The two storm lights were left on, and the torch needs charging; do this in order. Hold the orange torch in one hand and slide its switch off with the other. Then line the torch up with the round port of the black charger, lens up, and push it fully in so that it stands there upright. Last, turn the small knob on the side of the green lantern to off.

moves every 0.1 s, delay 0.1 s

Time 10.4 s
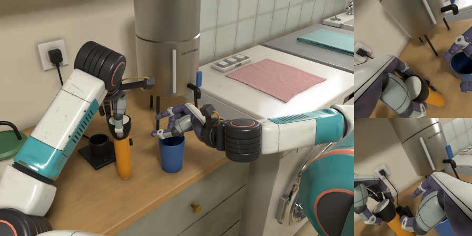C533 R489604407408537512509490599026t515517622i516578623m507537587r492531578l482532570e611594389 L466605409500600500513500401055t515490622i521422623m504420623r488429620l472420607e438603324

Lt501486498i500506499m500504499
Lt501478497i500510499m500506499
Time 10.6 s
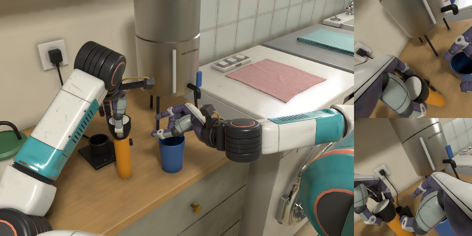C533 R489604407408537512509490599026t515517622i516578623m507537587r492531578l482532570e611594389 L466605409500600500513500401053t515489622i521422623m504421623r488430620l472423607e438603324

Lt501479496i499513499m500506499
Lt501479495i499517498m500509498
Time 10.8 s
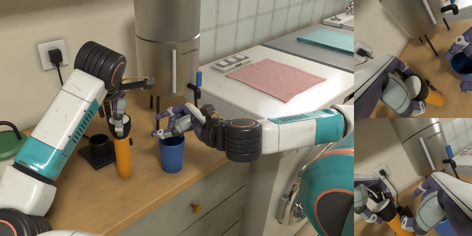C533 R489604407408537512509490599026t515517622i516578623m507537587r492531578l482532570e611594389 L466605409500600500513500401050t515486622i521422623m504421623r488427620l472425608e438603324

Lt501479495r500502500l501503500
hold
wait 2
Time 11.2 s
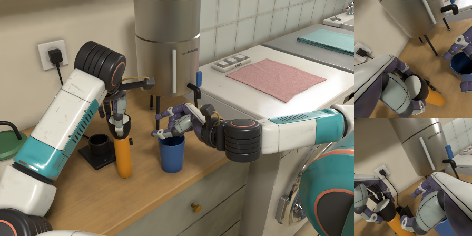C533 R489604407408537512509490599026t515517622i516578623m507537587r492531578l482532570e611594389 L466605409500600500513500401049t515486622i521422623m504422623r488429620l473428608e438603324

hold
R496500497e495497499 L500494500
R488502492e486489496 L500484500
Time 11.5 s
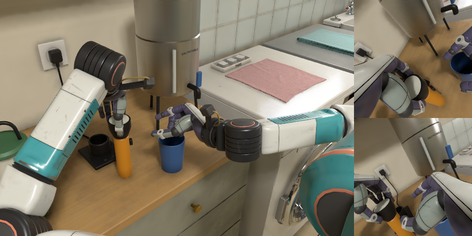C533 R489604407408537512509490599026t515517622i516578623m507537587r492531578l482532570e610594388 L466605409500600500513499401049t515486622i521422623m504422623r488429620l473428608e438602324

R480503486501500500500e477488494 L497479496501502500500
R475503483e473496494 L493480489501506500500
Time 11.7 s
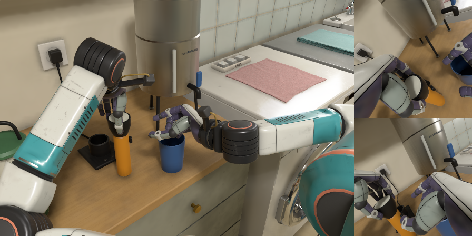C533 R485605405408537512509489599026t515517622i516578623m507537587r492531578l482532570e605591387 L465601409500600500513500401049t515486622i521422623m504422623r488429620l473428608e438600325

R476504485e473500494 L490487487500508500500
R480503487 L491492488500508500500
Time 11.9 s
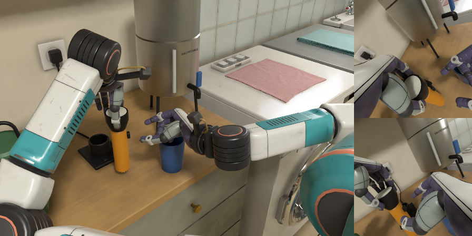C533 R479606401408537512509489599026t515517622i516578623m507537587r492531578l482532570e599591386 L463597406500600500507500400049t515486622i521422623m504422623r488429620l473428608e438601324

R487501491500500501500 L495496491500506500500
R495500496
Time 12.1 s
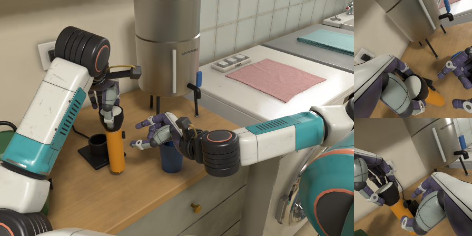C533 R476607399408536513509489599026t515517622i516578623m507537587r492531578l482532570e596592385 L462596404500600500502500400049t515486622i521422623m504422623r488429620l473428608e437602323

hold
hold
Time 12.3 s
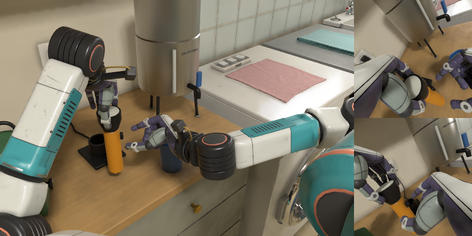C533 R475607398408536513509489599026t515517622i516578623m507537587r492531578l482532570e596592385 L461596404500600500500500400049t515486622i521422623m504422623r488429620l473428608e437602323

R500499499
hold
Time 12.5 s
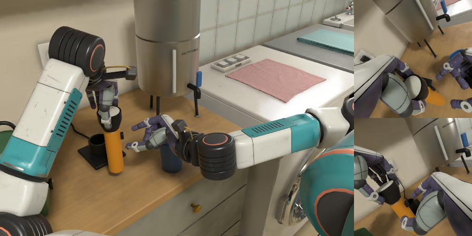C533 R475607398407536513509489599026t515517622i516578623m507537587r492531578l482532570e596592385 L461596404500600500500500400049t515486622i521422623m504422623r488429620l473428608e437602323

hold
R500499499 L500498499
hold
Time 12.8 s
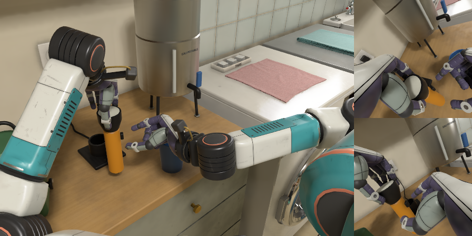C533 R475607398407536513509489599026t515517622i516578623m507537587r492531578l482532570e596592385 L461596404500600500501500400049t515486622i521422623m504422623r488429620l473428608e437602323

hold
hold
R492500499
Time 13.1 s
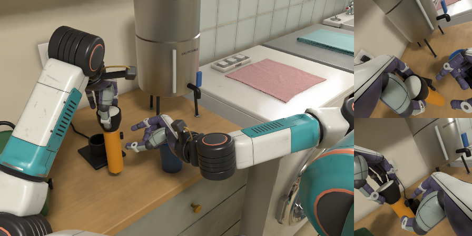C533 R475607398407536513509489599026t515517622i516578623m507537587r492531578l482532570e596592385 L461596404500600500501500400049t515486622i521422623m504422623r488429620l473428608e437602323

R485501498
R484503497 L500499499
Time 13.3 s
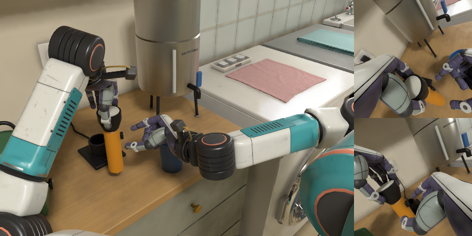C533 R473607398407536513509489599026t515517622i516578623m507537587r492531578l482532570e592592384 L461596404500600500501500400049t515486622i521422623m504422623r488429620l473428608e437602323

R488503497
R493505498
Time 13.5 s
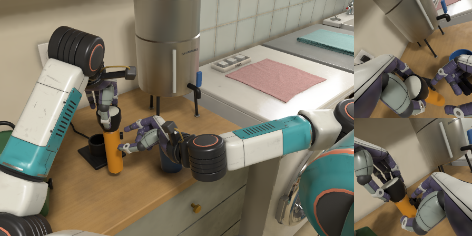C533 R469608398408536513509489599026t515517622i516578623m507537587r492531578l482532570e590593383 L461596404500600500501500400049t515486622i521422623m504422623r488429620l473428608e437602323

R497508499
R500510500i499500500
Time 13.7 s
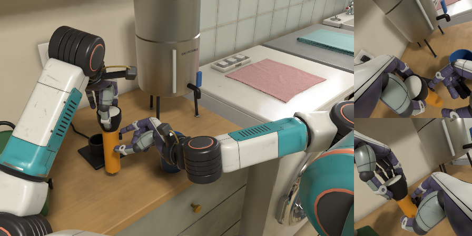C533 R468609397407536513509489599026t515517622i516578623m507537587r492531578l482532570e589594383 L461596403500600500501500400049t515486622i521422623m504422623r488429620l473428608e437602323

R502509500
R509503501
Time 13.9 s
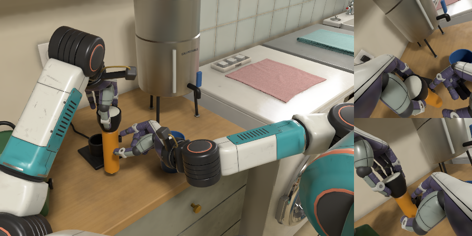C533 R468611397407536513509489599026t515517622i515578623m507537587r492531578l482532570e589595383 L461596404500600500501500400049t515486622i521422623m504422623r488429620l473428608e437602323

R518497504
R524490514
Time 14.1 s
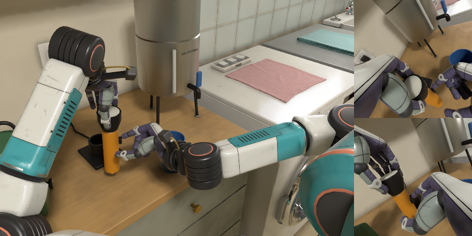C533 R471612398408536513509489599026t515517622i515578623m507537587r492531578l482532570e593595384 L461596403500600500501500400049t515486622i521422623m504422623r488429620l473428608e437602323

R527486523 L500498501
R527485528 L497494506499500500500
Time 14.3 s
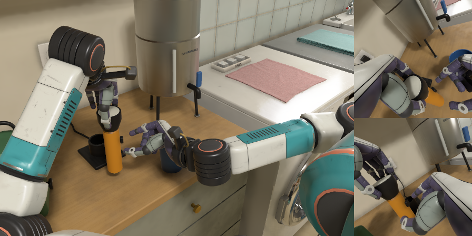C533 R476609402407536513509489599026t515517622i515578623m507537587r492531578l482532570e599593386 L461596404500600500501500400049t515486622i521422623m504422623r488429620l473428608e437602323

R525486528 L493489512499501500500
R519488522 L488484520500502500500
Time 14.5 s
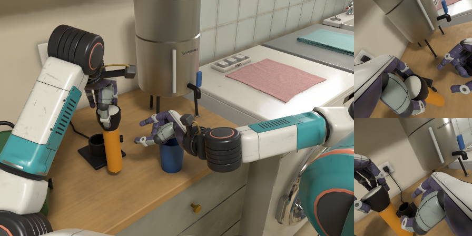C533 R482606408407536513509489599026t515517622i515578623m507537587r492531578l482532570e606592387 L460594405500600499500499400049t515486622i521422623m504422623r488429620l473428608e438599324

R513492514 L484482527500503500500
R507495507 L480484533500503500500
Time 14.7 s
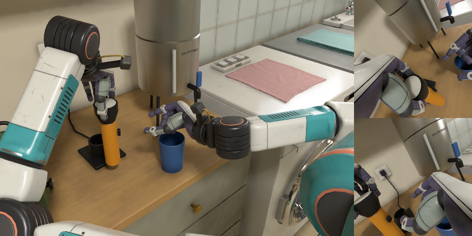C533 R486604412407536513509489599026t515517622i515578623m507537587r492531578l482532570e609591388 L457591410501600499498499400049t515486622i521422623m504422623r488429620l473428608e439593327

L478488536500503501500
L479495535500503501500e511480521
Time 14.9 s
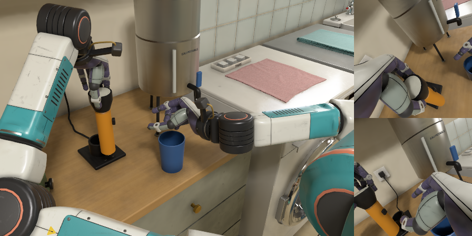C533 R487603413407536512509489599026t515517622i515578623m507537587r492531578l482532570e610591388 L453588418501600498496499400049t515486622i521422623m504422623r488429620l473428608e442586331

L482501531501502500500
R500500500 L486505523501502500500
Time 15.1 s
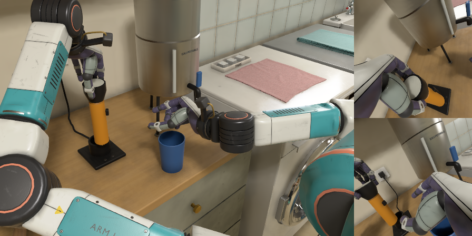C533 R487603413407536513509489599026t515517622i515578623m507537587r492531578l482532570e610591388 L448587426500600498494498400049t515486622i521422623m504422623r488429620l473428608e444583336

L490504514
L495501507
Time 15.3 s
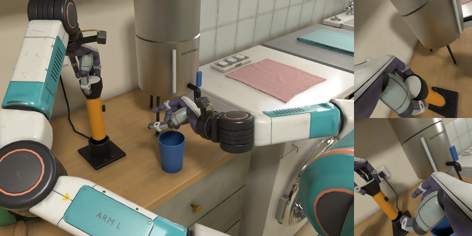C533 R487603414407536513509489599026t515517622i515578623m507537587r492531578l482532570e609591388 L446588430501600498492498400049t515486622i521422623m504422623r488429620l473428608e445582338

L499500502
hold
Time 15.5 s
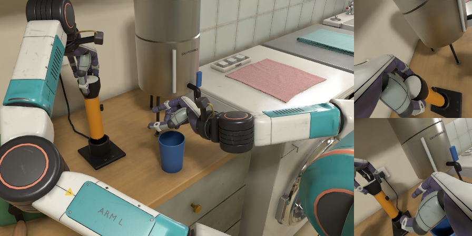C533 R487604414407536513509489599026t515517622i515578623m507537587r492531578l482532570e609591388 L445589432500600499492499400049t515486622i521422623m504422623r488429620l473428608e445582338

hold
L501506499
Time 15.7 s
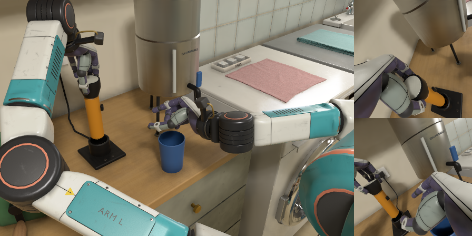C533 R487604414407536513509489599026t515517622i515578623m507537587r492531578l482532570e609591388 L445589432500600499492499400049t515486622i521422623m504422623r488429620l473428608e445582338

L501514499
L500518499
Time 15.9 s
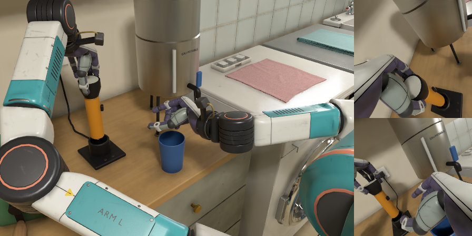C533 R487604414407536513509489599026t515517622i515578623m507537587r492531578l482532570e609591388 L445591431500600499492499400049t515486622i521422623m504422623r488429620l473428608e444584337

L500518499
L500517499
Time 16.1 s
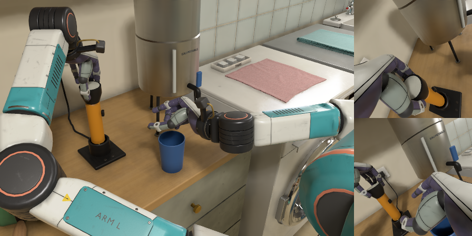C533 R487604414407536513509489599026t515517622i515578623m507537587r492531578l482532570e609591388 L445595431500600499492499400049t515486622i521422623m504422623r488429620l473428608e443586336

L500515500
L501511500
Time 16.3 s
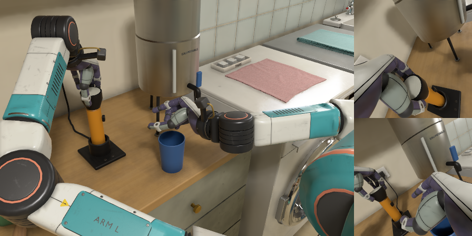C533 R487604414407536513509489599026t515517622i515578623m507537587r492531578l482532570e609591388 L445599431500600499492499400049t515486622i521422623m504422623r488429620l473428608e442588335

L501507499
L500503499
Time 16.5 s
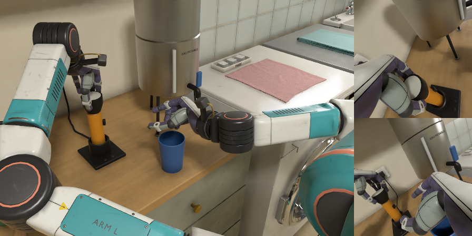C533 R487604414407536513509489599026t515517622i515578623m507537587r492531578l482532570e609591388 L445602431500600499492499400049t515486622i521422623m504422623r488429620l473428608e442589335

hold
hold
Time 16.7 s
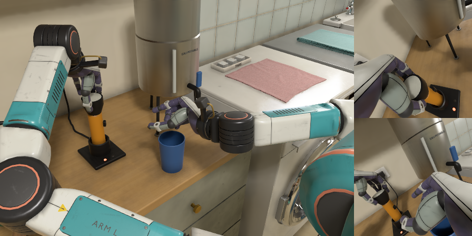C533 R487603414407536513509489599026t515517622i515578623m507537587r492531578l482532570e609591388 L445602431500600499492499400049t515486622i521422623m504422623r488429620l473428608e442589335

hold
L500502499t501483497i499512499m501506500
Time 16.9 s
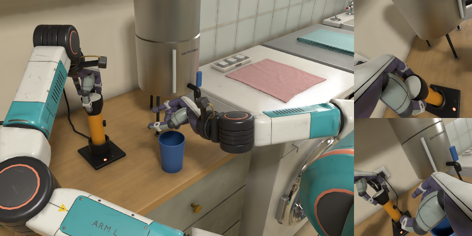C533 R487604414407536513509489599026t515517622i515578623m507537587r492531578l482532570e609591388 L445602431500600499492499400049t515486622i521422623m504422623r488429620l473428608e442589335

Lt500494499i500504500m500502500
L500502500t500501500i500499500m500499500
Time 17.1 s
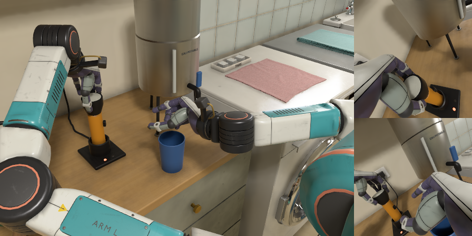C533 R487603414407536513509489599026t515517622i515578623m507537587r492531578l482532570e609591388 L445602431500600499492499400049t515486622i521422623m504422623r488429620l473428608e442589335

L500502500r500499500l500499500
Lt500501500r500498500l500498500
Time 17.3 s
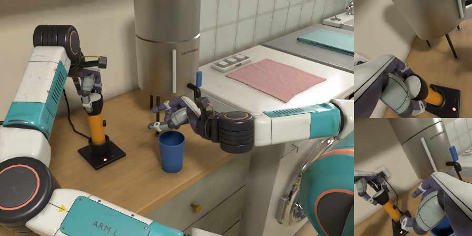C533 R487604414407536513509489599026t515517622i515578623m507537587r492531578l482532570e609591388 L445602431500600499492499400052t515487622i521420623m504421623r488429620l473428608e442589335

Lt500501500i500499500m500499500
Lt500503500i500497500m500497500r500496500l500496500
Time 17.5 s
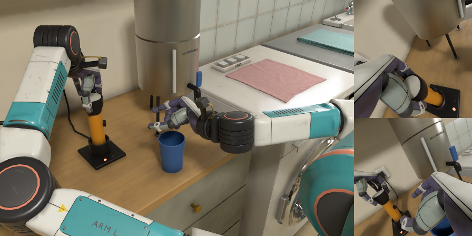C533 R487604414407536513509489599026t515517622i515578623m507537587r492531578l482532570e609591388 L445602431500600499492499400053t515488623i521420623m504420623r488428620l473427608e442589335

Lt500506500i500492500m500493500r500492500l500492499
Lt500507499i500492500m500492500r500487500l500489498
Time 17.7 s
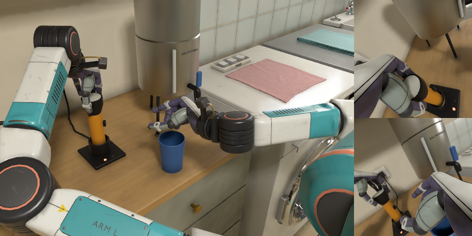C533 R487604414407536513509489599026t515517622i515578623m507537587r492531578l482532570e609591388 L445602431500600499492499400056t515489622i521419623m504419623r488426620l473425608e442589335

Lt500503500r500487500
Ll500492498
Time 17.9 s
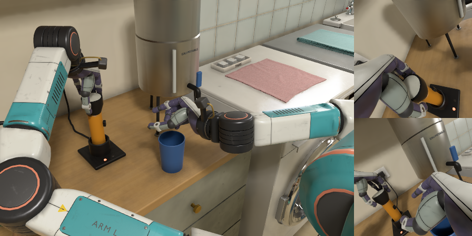C533 R487604414407536513509489599026t515517622i515578623m507537587r492531578l482532570e609591388 L445603431500600499492499400066t515494622i521412623m504413623r488418620l473418606e442589335

Ll500495498
hold
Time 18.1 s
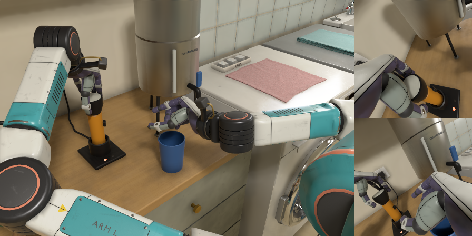C533 R487604414407536513509489599026t515517622i515578623m507537587r492531578l482532570e609591388 L445602431500600499492499400067t515494622i521411623m504412623r488412620l473414605e442589335

hold
Li500501500
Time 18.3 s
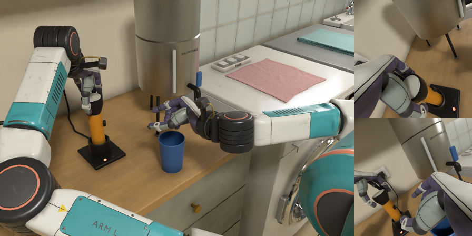C533 R487604414407536513509489599026t515517622i515578623m507537587r492531578l482532570e609591388 L445602431500600499492499400067t515494622i521411623m504412623r488412620l473412604e442589335

hold
L500498500
